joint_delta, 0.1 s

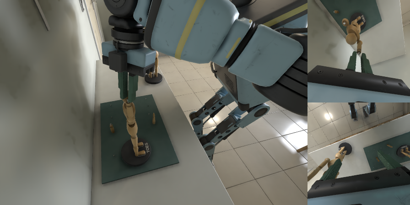R joints 122 28 -60 120 -67 115 -82, 349 -110 371, 0 0 -100, 0 100 0, 110. L joints 143 46 -98 85 -85 104 -91, 558 340 380, 13 17 -98, -79 61 0, 15. Torso joints 422. Base. Camera 530 634 629, -9 -72 -69, -99 13 0

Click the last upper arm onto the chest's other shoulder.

R500500500499499500499500 L512481508461504518479506 B500500500
